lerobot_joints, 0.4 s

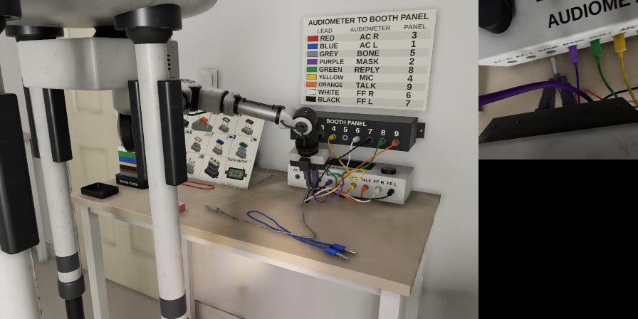R joints -31 96 100 108 -72 -74 -81, 763 -178 47, 36 0 -93, 0 -100 0, 13. Torso joints 664. Base. Camera -361 -603 438, 82 51 -26, 52 -85 -1
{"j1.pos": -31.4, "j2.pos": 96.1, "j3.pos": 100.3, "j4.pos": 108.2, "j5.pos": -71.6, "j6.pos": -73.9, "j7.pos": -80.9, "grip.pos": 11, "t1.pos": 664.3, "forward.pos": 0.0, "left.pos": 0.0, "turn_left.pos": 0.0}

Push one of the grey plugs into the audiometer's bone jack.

{"j1.pos": -31.0, "j2.pos": 95.9, "j3.pos": 100.1, "j4.pos": 106.9, "j5.pos": -71.9, "j6.pos": -74.0, "j7.pos": -80.5, "grip.pos": 0, "t1.pos": 664.3, "forward.pos": 0.1, "left.pos": 0.0, "turn_left.pos": 0.0}
